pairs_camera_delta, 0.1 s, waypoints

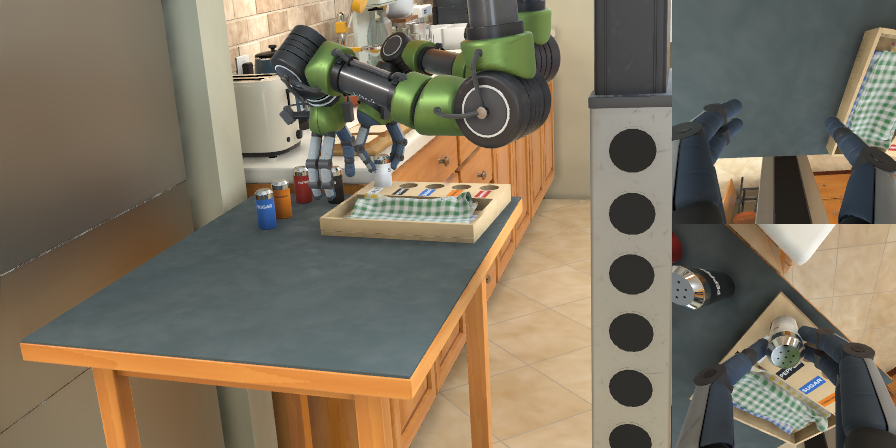R 98 -132 1910, 9 95 29, 91 -20 36, 30, tips 0 -24 145, 12 23 147, -12 23 147. L 2 -76 1495, 12 92 36, 40 -38 83, 92, tips 0 55 146, 12 -53 147, -12 -54 147. Base. Camera 525, -9 -95 -29

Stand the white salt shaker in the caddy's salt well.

R: position x=+1 y=+8 z=+3 grip=-14 thumb thumb_x=+0 thumb_y=+13 thumb_z=-4 index index_x=+0 index_y=-12 index_z=-4 middle middle_x=+0 middle_y=-10 middle_z=-3 | L: position x=+0 y=+0 z=+0 rotation rx=+0.8 ry=-0.1 rz=+0.2 grip=-1 thumb thumb_x=+0 thumb_y=+0 thumb_z=+0 index index_x=+0 index_y=+0 index_z=+0 middle middle_x=+0 middle_y=+0 middle_z=+0 | base forward=+0 left=+0 turn_left=+0.0
